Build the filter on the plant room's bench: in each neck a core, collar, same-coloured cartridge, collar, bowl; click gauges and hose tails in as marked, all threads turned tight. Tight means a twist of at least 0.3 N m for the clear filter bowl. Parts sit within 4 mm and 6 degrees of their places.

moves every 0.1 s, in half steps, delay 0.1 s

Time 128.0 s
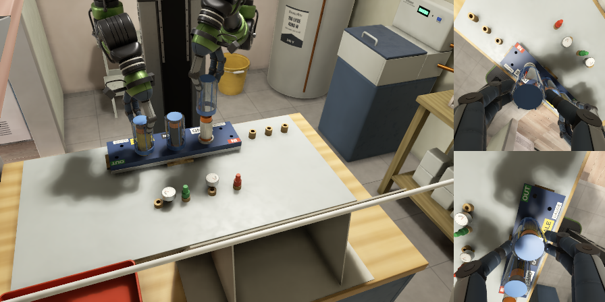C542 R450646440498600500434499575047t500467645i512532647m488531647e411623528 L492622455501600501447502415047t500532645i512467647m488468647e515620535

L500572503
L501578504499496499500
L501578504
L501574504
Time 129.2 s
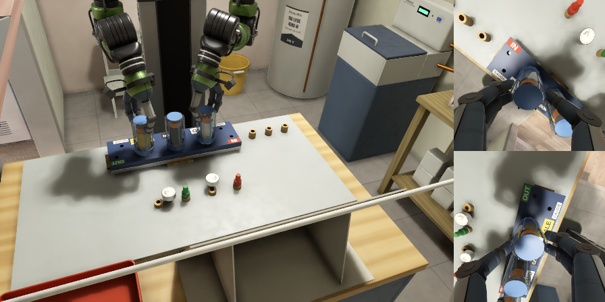C542 R450646440498600500434499575047t500467645i512532647m488531647e411623528 L492646455502600502441503419047t500532645i512467647m488468647e517622547

L503500503501614501500
L501500501503622503500
L501500501503608503500
L501500501501588501500
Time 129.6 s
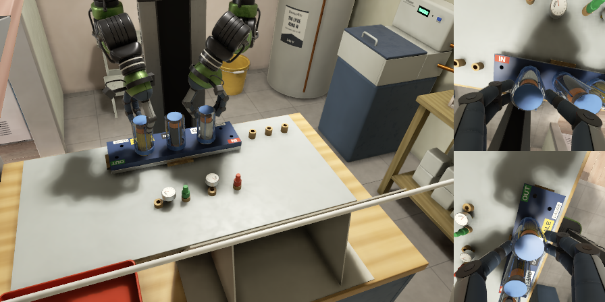C542 R450646440498600500434499575047t500467645i512532647m488530647e411623528 L492646455502600502404503473047t500532645i512468647m488468647e517621539

L501496501501556501500
L501492501
hold
hold
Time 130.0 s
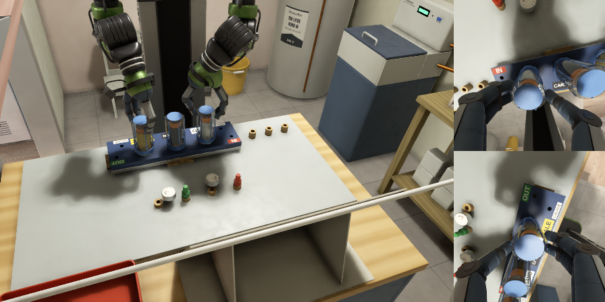C542 R450646440498600500434499575047t500467645i512532647m488531647e411623528 L492646455502600502400502497047t500532645i512468647m488468647e517621535

hold
Rt500513498i500490498m500491498 L501492501t500488498i500511498m500511498
R501492504t500504499i500496499m500497499 L501490501t500496499i500504499m500504499
R501488504500502497500t500499500i500501500m500501500 L501488501496500501500t500501500i500499500m500499500
R501484501501502496500t500498500i500502500m500502500 L500484503494500503500t500502500i500498500m500498500
R500474500t500498500i500503500m500503500 L501476504t500502500i500496500m500496500
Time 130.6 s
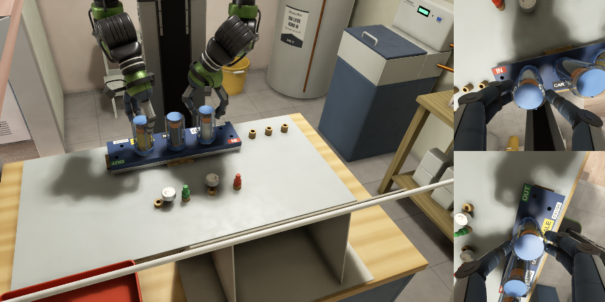C542 R450646440499600500434499575050t500465645i512532647m488531647e411623528 L492646455502600502400502497049t500534645i512467647m488467647e517621535

R499470499t500497500i500503500m500503500 L501472504t500502500
R499470499t500498500 L501470504
R496472501500498500500t500499500i500502500m500503500 L504474504500498500500t500502500
R477480517500488500500 L527482510500488500500
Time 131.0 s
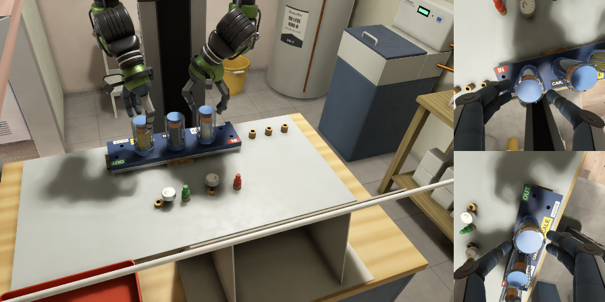C542 R450641439500600500435500576055t500462645i512536647m488534647e412623526 L492641455501600500400501497055t500536645i512464647m488464647e517620534

R458490531500476500500 L548492517500478500500
R458506526500468500500 L544506524500468500500
R466514506500466500500 L524514530500466500500
R466514489500466500500 L510514538500466500500
